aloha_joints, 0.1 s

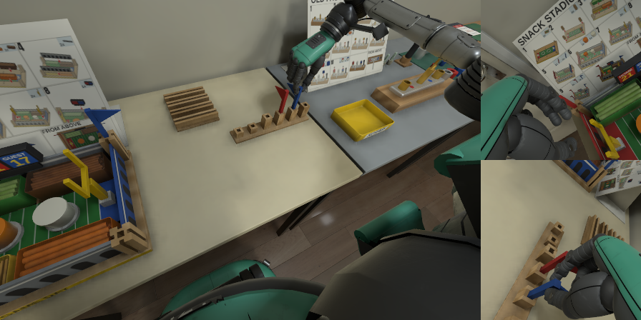R joints 90 68 -82 66 124 -92 -93, 494 -425 125, -1 0 -100, 0 100 0, 0, tips 20 38 125, 22 60 126, 7 43 74, -10 40 66, -22 39 60. L joints 94 104 -60 120 94 -78 19, 401 420 292, -2 -2 -100, -100 0 2, 22, tips 15 -28 124, 24 -65 126, 6 -65 126, -10 -40 66, -21 -39 59. Torso joints 224. Base. Head -26 48. Camera 133 -35 462, 49 -29 -82, -43 -90 7
[1.648, 1.820, -1.040, 2.100, 1.648, -1.357, 0.324, 0.23, 0.015, -0.028, 0.124, 0.024, -0.065, 0.126, 0.006, -0.065, 0.126, -0.010, -0.040, 0.066, -0.021, -0.039, 0.059, 1.577, 1.196, -1.429, 1.144, 2.166, -1.605, -1.618, 0.00, 0.020, 0.038, 0.125, 0.022, 0.060, 0.126, 0.007, 0.043, 0.074, -0.010, 0.040, 0.066, -0.022, 0.039, 0.060, 0.224, 0.000, 0.000, 0.000, -0.454, 0.837]

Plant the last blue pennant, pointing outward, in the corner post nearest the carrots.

[1.648, 1.820, -1.040, 2.100, 1.648, -1.357, 0.324, 0.23, 0.015, -0.028, 0.124, 0.024, -0.065, 0.126, 0.006, -0.065, 0.126, -0.011, -0.040, 0.066, -0.021, -0.039, 0.059, 1.578, 1.197, -1.428, 1.143, 2.166, -1.607, -1.619, 0.00, 0.022, 0.046, 0.123, 0.022, 0.055, 0.124, 0.006, 0.043, 0.074, -0.010, 0.041, 0.066, -0.021, 0.039, 0.059, 0.224, 0.000, 0.000, 0.000, -0.454, 0.837]
